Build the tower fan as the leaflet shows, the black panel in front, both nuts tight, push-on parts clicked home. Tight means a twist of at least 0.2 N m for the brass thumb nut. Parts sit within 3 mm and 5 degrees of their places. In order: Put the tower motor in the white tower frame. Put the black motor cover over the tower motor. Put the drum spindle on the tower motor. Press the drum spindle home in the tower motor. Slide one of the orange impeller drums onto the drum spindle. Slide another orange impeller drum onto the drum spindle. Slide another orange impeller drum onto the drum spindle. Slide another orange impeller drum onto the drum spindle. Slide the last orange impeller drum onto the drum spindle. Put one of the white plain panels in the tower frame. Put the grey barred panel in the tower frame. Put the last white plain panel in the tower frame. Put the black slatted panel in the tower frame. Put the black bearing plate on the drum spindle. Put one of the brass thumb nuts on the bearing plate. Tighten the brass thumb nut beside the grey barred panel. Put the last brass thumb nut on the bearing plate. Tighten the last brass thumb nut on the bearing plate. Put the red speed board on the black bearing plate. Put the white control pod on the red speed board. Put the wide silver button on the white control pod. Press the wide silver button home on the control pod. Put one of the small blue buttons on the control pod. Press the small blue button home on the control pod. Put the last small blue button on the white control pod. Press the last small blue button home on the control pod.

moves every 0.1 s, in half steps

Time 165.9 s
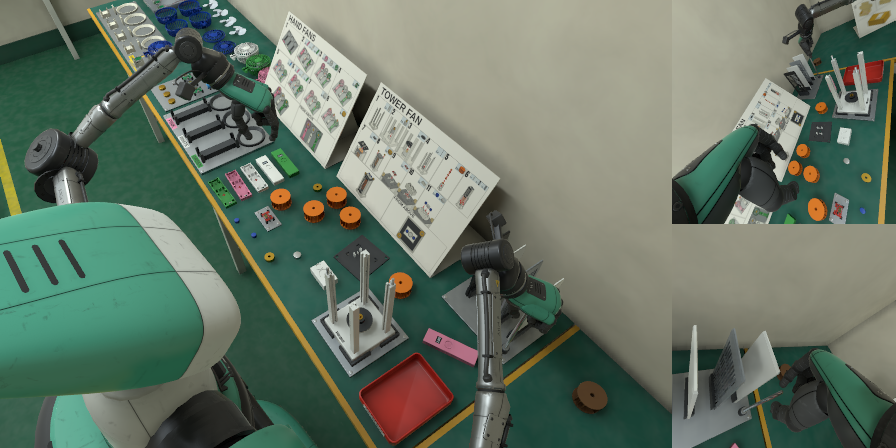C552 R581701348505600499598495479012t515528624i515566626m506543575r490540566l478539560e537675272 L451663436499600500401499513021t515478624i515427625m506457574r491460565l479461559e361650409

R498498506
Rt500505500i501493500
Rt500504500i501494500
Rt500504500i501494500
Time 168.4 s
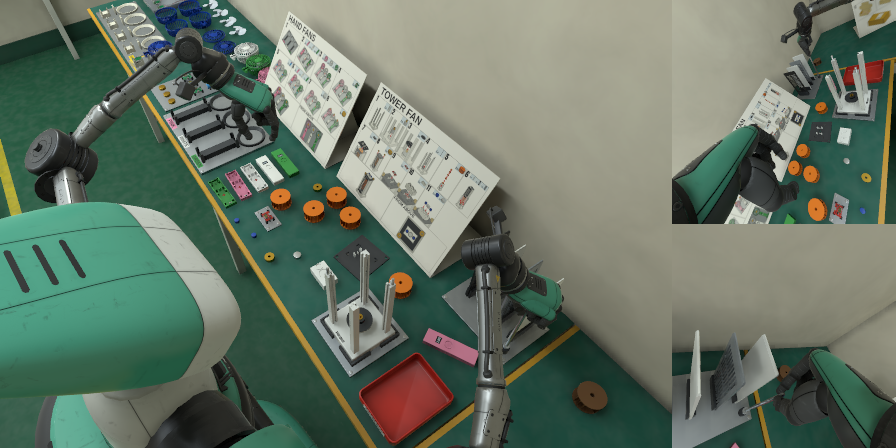C552 R580698349505600499598495479000t515537624i516553625m506543569r490540562l479539556e537674273 L451663436499600500401499513021t515478624i515427625m506457574r491460565l479461559e361650409

R485458496
R474454491500500503500
R459454486e510474488
R446458483500500500500e520440470
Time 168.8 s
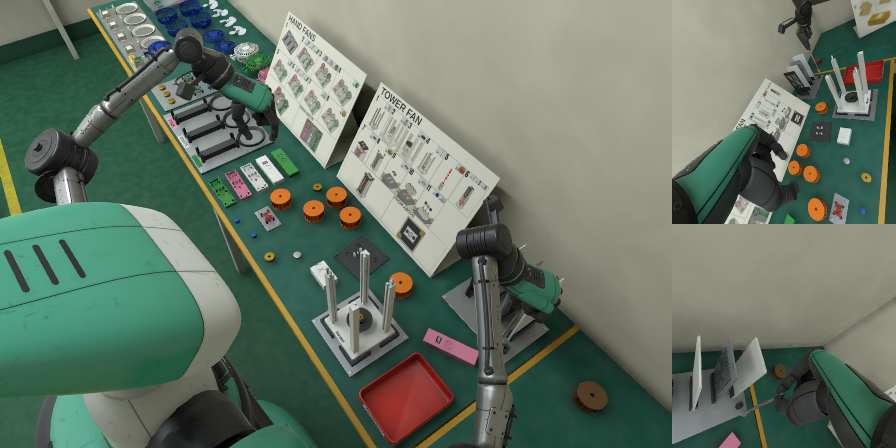C552 R575689347504600499598496479000t515537624i516553625m506543569r490540562l479539556e538671272 L451664436499600500401499513021t515478624i515427625m506457574r491460565l479461559e361650409

R430466480e522414461
R417474474e517406459
R410484470e509410465
R402490470e502418476
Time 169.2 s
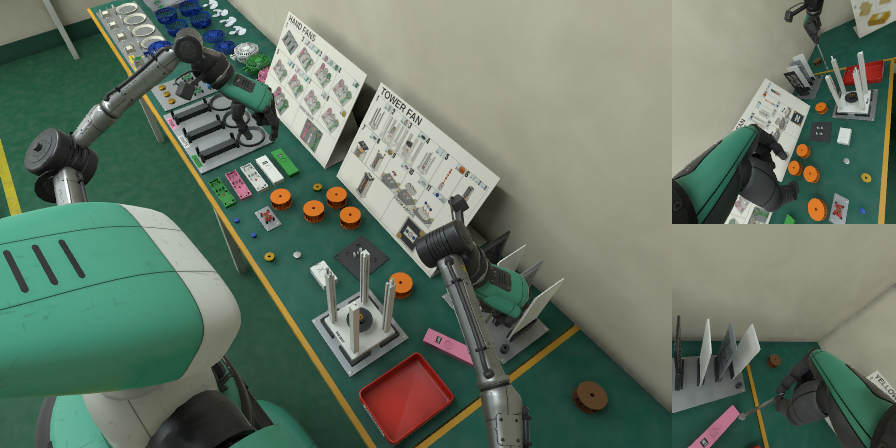C552 R558683342506600500598494479000t515537624i516553625m506543569r490540562l479539556e542652264 L451663436499600500401499513021t515478624i515427625m506457574r491460565l479461559e361650409

R398494471e498426487
R400498473e493432499
R403498481497500503500e491442513
R406500491e489446528
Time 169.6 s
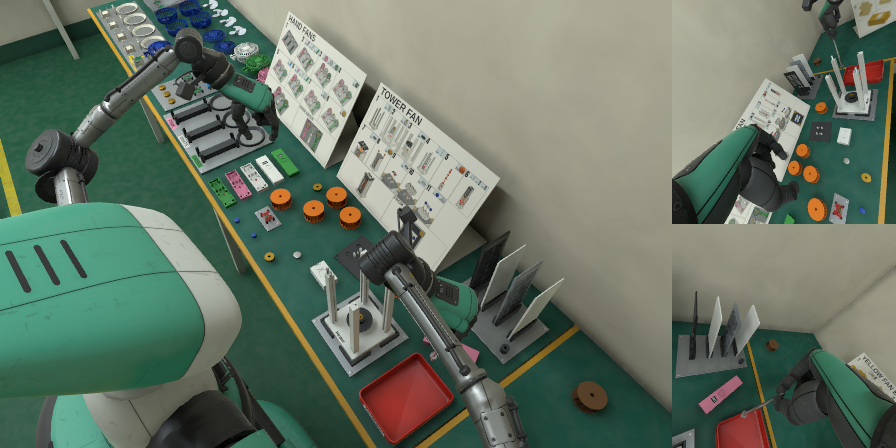C552 R537682337506600500598494479000t515537624i516553625m506543569r490540562l479539556e541638263 L451663436499600500401499513021t515478624i515427625m506457574r491460565l479461559e361651409

R412500504e487452544 Le497496500
R419500518e485460555
R429502534e478458566
R437500546e468448572
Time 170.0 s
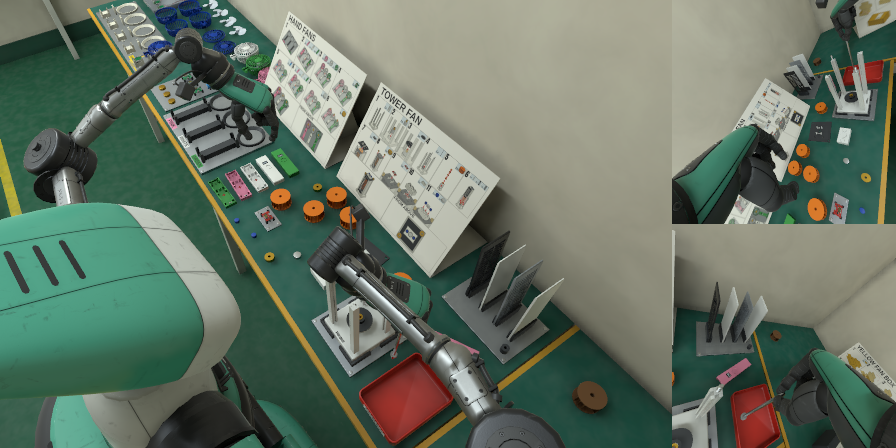C552 R520683340505600499598495479000t515537624i516553625m506543569r490540562l479539556e537628274 L451663436499600500401499513021t515478624i515427625m506457574r491460565l479461559e361650409

R445500553e460446571
R451500558e453450570
R457500560e448450564
R462500557500500503500e446456557
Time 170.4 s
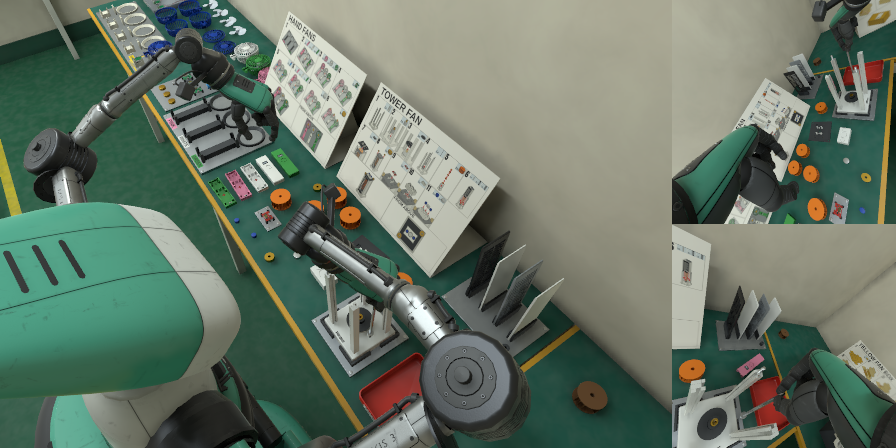C552 R509683352505600499598495479000t515537624i516553625m506543569r490540562l479539556e527617290 L451664436499600500401499513021t515478624i515427625m506457574r491460565l479461559e361650409

R469498549e451464545
R475500539e465484538
R481498528
R485498521
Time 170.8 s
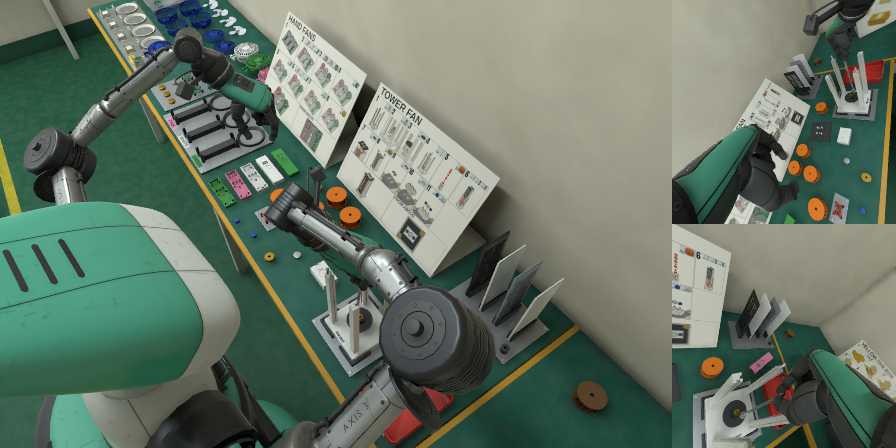C552 R503683361504600499598495479000t515537624i516553625m506543569r490540562l479539556e519613298 L451663436499600500401500513021t515478624i515427625m506457574r491460565l479461559e361650409

R491500513
hold
R499498502
hold
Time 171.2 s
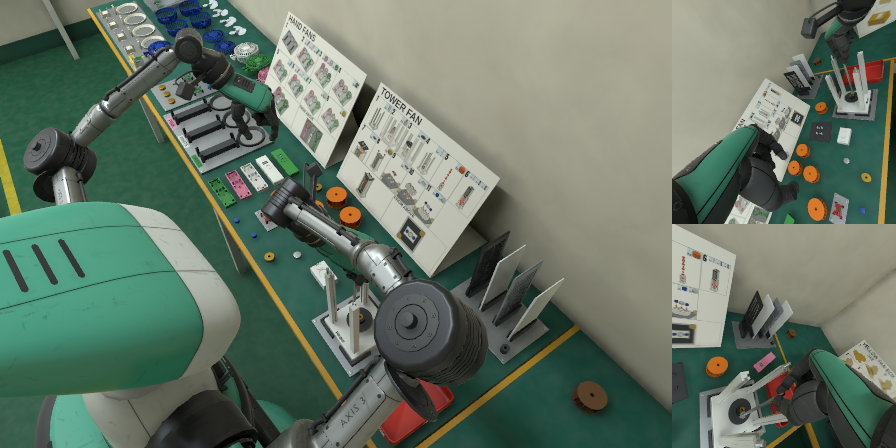C552 R502683363504600499598496479000t515537624i516553625m506543569r490540562l479539556e518613300 L451664436499600500401499513021t515478624i515427625m506457574r491460565l479461559e361650409

hold
hold
hold
R503500500500500497500
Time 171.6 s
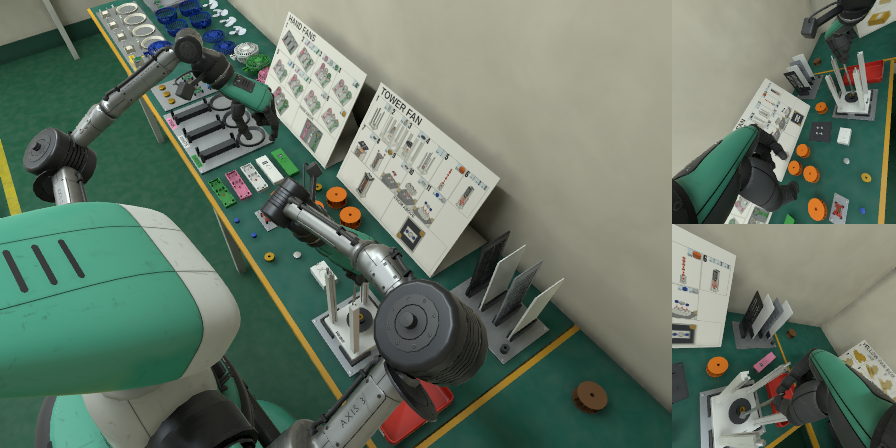C552 R502683363504600499598496479000t515537624i516553625m506543569r490540562l479539556e518613300 L451663436499600500401499513021t515478624i515427625m506457574r491460565l479461559e361650409

R504500498501500496500
R504500498501500496500
R504498498501500496500
hold
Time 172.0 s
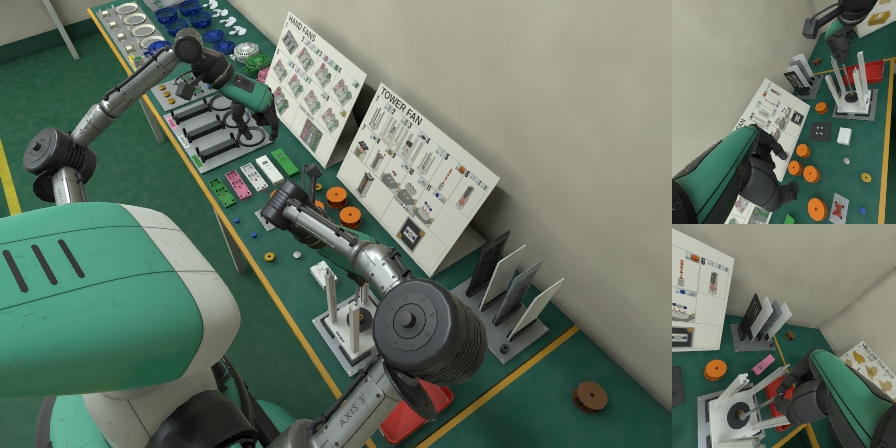C552 R503683363507600500598493479000t515537624i516553625m506543569r490540562l479539556e518613300 L451663436499600500401499513021t515478624i515427625m506457574r491460565l479461559e361650409

R501500498500500497500
R501500498500500497500
R501500498
R501500498
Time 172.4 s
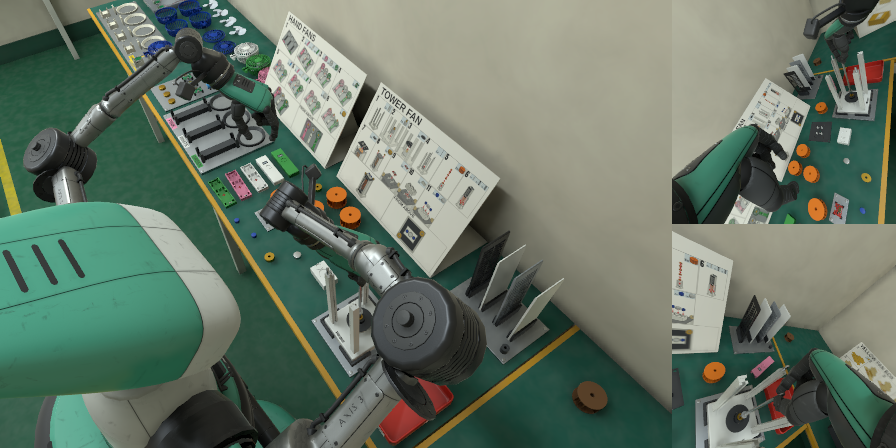C552 R503683363509600500597491479000t515537624i516553625m506543569r490540562l479539556e518613300 L451663436499600500401499513021t515478624i515427625m506457574r491460565l479461559e361650409

hold
hold
hold
hold
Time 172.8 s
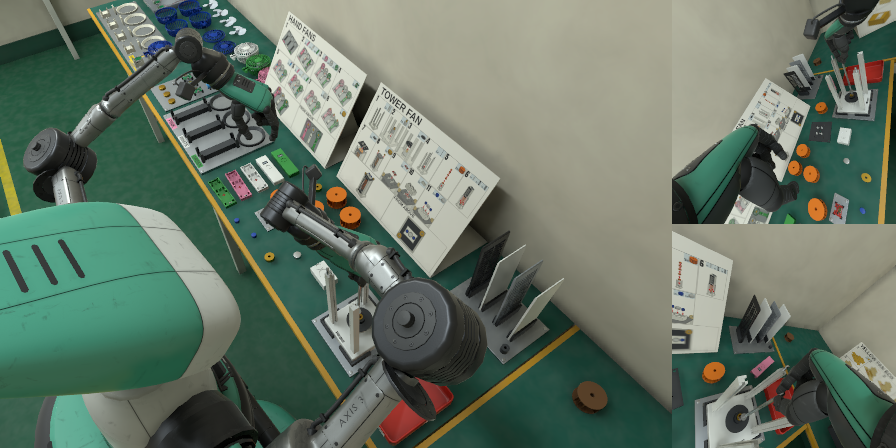C552 R503683363509600500597491479000t515537624i516553625m506543569r490540562l479539556e518613300 L451663436499600500401499513021t515478624i515427625m506457574r491460565l479461559e361650409

R500502500500500497500
R498506499501500496500
R498510499501500496500
R500510500500500497500
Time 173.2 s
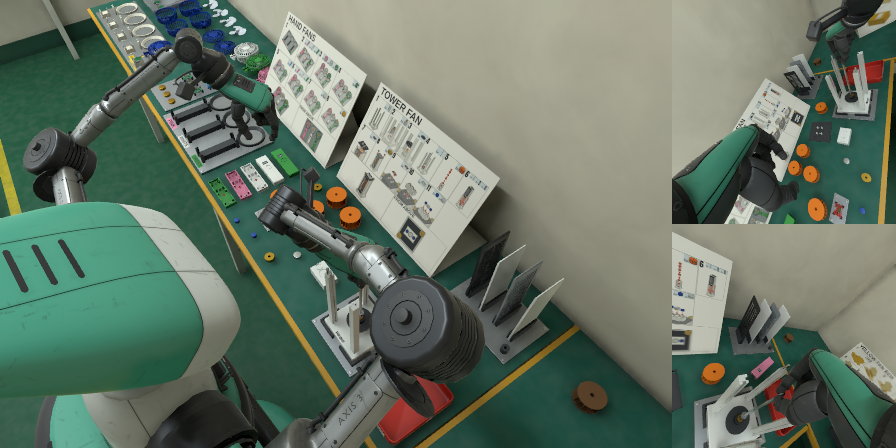C552 R503684363511599500597489479000t515537624i516553625m506543569r490540562l479539556e517613301 L451663436499600500401499513021t515478624i515427625m506457574r491460565l479461559e361650409

R500510500
R500510500
R500512500
R500510500
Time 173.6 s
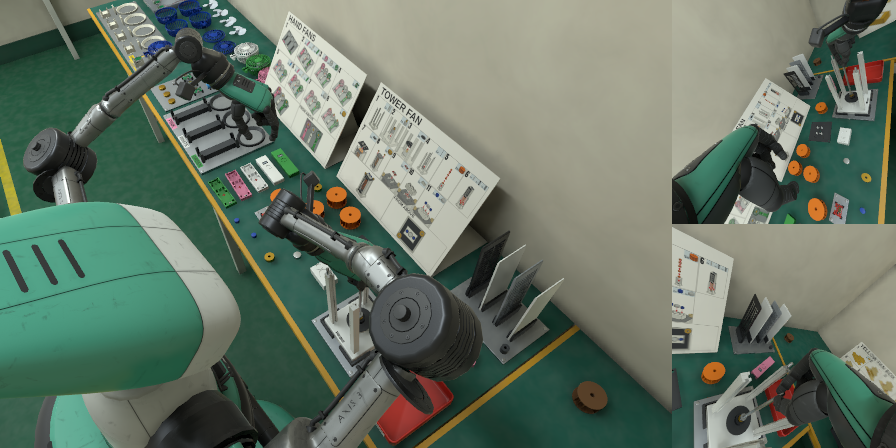C552 R503687363512599500597488479000t515537624i516553625m506543569r490540562l479539556e517614302 L451663436499600500401499513021t515478624i515427625m506457574r491460565l479461559e361650409

R498510499
R498510499
R500512500
hold
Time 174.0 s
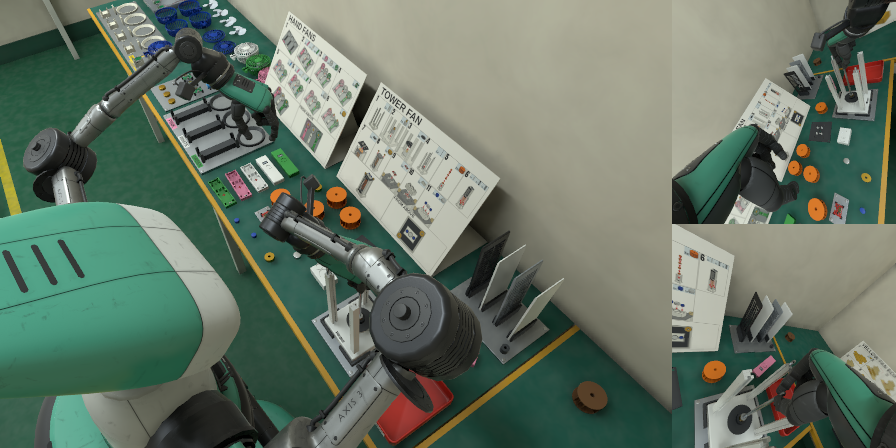C552 R503689363512599500597488479000t515538623i517551625m506543569r490540562l479539556e517615303 L451663436499600500401500513021t515478624i515427625m506457574r491460565l479461559e361650409

R500496500
Rt501505498
hold
hold
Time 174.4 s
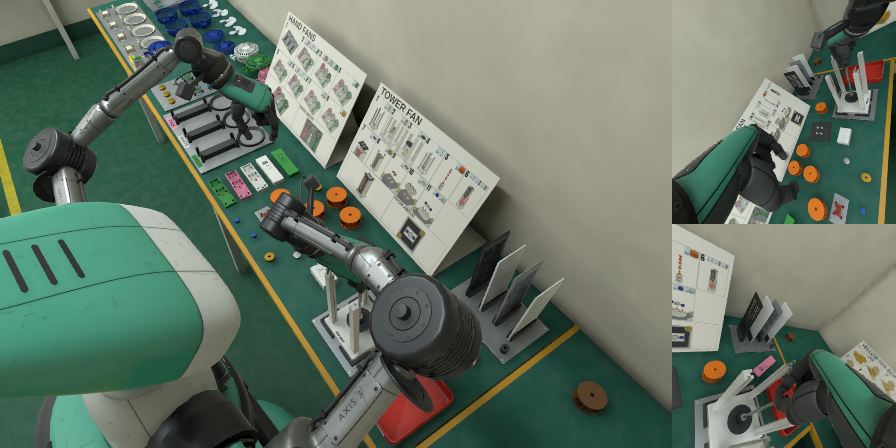C552 R503689363512599500597488479000t515539623i517550625m506543569r490540562l479539556e517615302 L451663436499600500401499513021t515478624i515427625m506457574r491460565l479461559e361650409

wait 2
R501498498t500493502i499511501m500500505r500500502l500500502
Rt500488502i498516501
R500496500r500500502
R500494500r500500502l500500502
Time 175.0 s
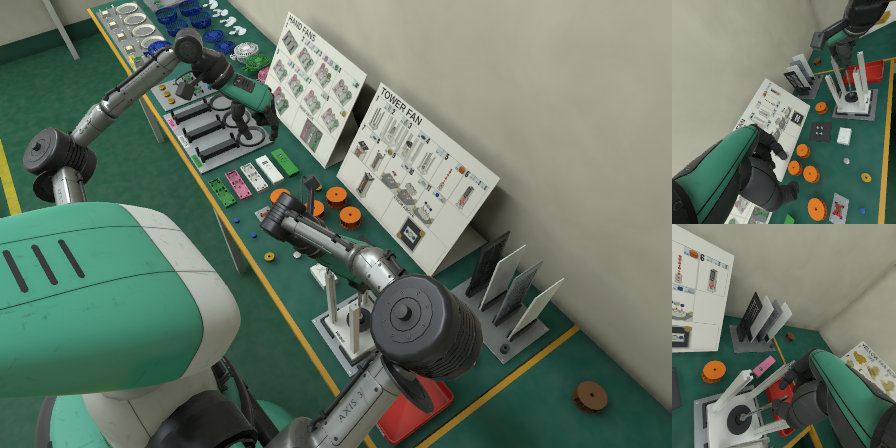C552 R504688363512599500597488479009t515529624i515564626m506543574r490540564l479539558e518615302 L451663436499600500401499513021t515478624i515427625m506457574r491460565l479461559e361650409

R500488500
R498480499
R496470499
R492464501500500503500
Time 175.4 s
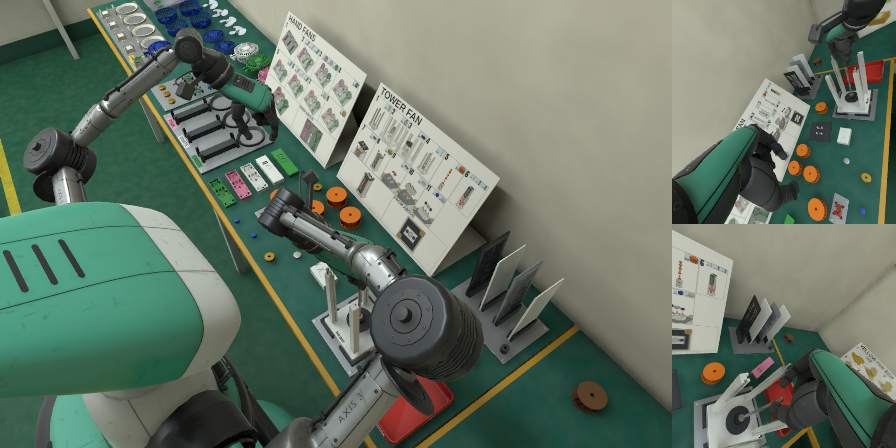C552 R503684363512599500597489479012t515527625i515566626m506543574r490540566l479539559e517613301 L451663436499600500401499513021t515478624i515427625m506457574r491460565l479461559e361650409

R482476506498500509500
R472492508498500512500
R479502506
R493500502500500503500
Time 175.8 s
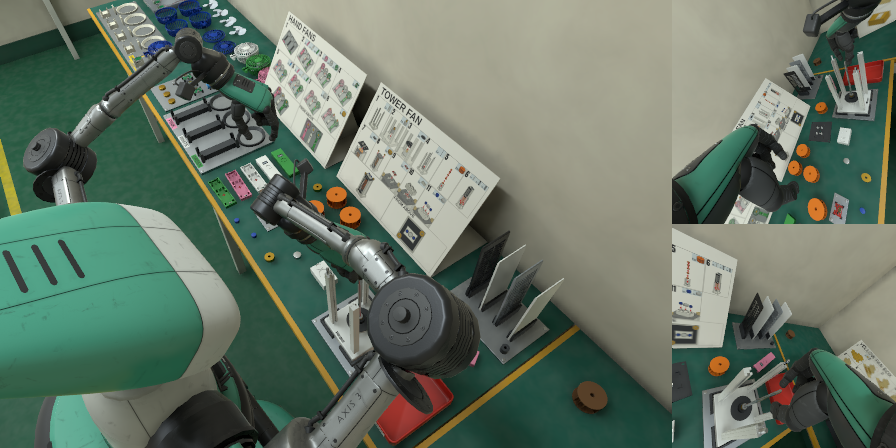C552 R499681364506600499598494479012t515527625i515566626m506543574r490540566l479539559e517613302 L451664436499600500401499513021t515478624i515427625m506457574r491460565l479461559e361650409

hold
hold
R500500500
hold
